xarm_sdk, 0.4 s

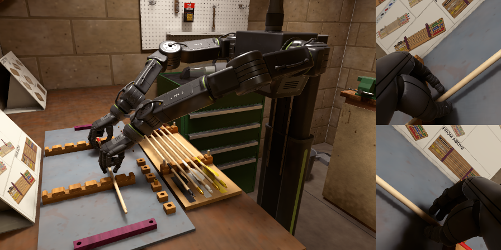R 715 -62 35, 17 0 -99, 99 -2 17, 16, tips 13 25 105, 20 54 106, 5 54 105, -8 34 55, -18 33 50. L 716 117 36, 17 0 -98, -98 0 -17, 7, tips 12 -25 105, 13 -54 105, 6 -37 62, -8 -34 55, -18 -33 50. Base. Camera 811 831 445, -41 -84 -36, -90 43 1
right.set_servo_cartesian([714.6, -62.4, 35.0, 170.2, -0.4, 89.1])
right.set_gripper_position(167)
right.move_thumb(12.6, 25.4, 104.7)
right.move_index(20.0, 54.0, 105.7)
right.move_middle(5.4, 53.6, 105.3)
right.move_ring(-7.9, 33.5, 55.0)
right.move_little(-18.0, 32.5, 50.0)
left.set_servo_cartesian([716.0, 117.5, 35.6, -170.0, 0.0, -90.1])
left.set_gripper_position(76)
left.move_thumb(12.4, -25.3, 104.5)
left.move_index(13.1, -53.5, 105.4)
left.move_middle(5.6, -36.7, 62.1)
left.move_ring(-8.3, -34.2, 55.1)
left.move_little(-17.8, -33.2, 49.7)
base.move(0.0, 0.0, 0.0)

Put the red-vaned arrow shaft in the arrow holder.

right.set_servo_cartesian([714.5, -62.4, 35.0, 170.2, -0.4, 89.1])
right.set_gripper_position(0)
right.move_thumb(12.6, 33.6, 104.8)
right.move_index(20.1, 42.3, 105.9)
right.move_middle(5.5, 44.2, 105.5)
right.move_ring(-8.0, 33.8, 54.8)
right.move_little(-17.9, 32.5, 50.1)
left.set_gripper_position(5)
left.move_thumb(12.4, -32.2, 104.6)
left.move_index(14.1, -44.2, 105.6)
left.move_middle(5.6, -36.5, 61.6)
left.move_ring(-8.4, -34.1, 54.4)
left.move_little(-17.6, -33.3, 49.8)
base.move(0.0, -0.1, 0.0)
